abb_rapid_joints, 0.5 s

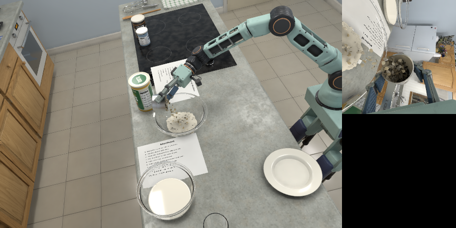R joints 29 43 10 78 86 47 -47, 799 -83 176, 81 51 -29, 4 45 89, 78. Torso joints 372. Camera 768 796 1037, 0 -68 -73, -97 18 -16
MoveAbsJ [28.9,42.8,9.9,77.7,86.2,47.3,-46.5], vmax, fine, tool0;
g_MoveTo 78.3;
Set_torso [372.3];

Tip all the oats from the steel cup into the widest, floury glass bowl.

MoveAbsJ [32.7,42.0,14.4,85.1,96.5,50.2,-84.8], vmax, fine, tool0;
g_MoveTo 68.9;
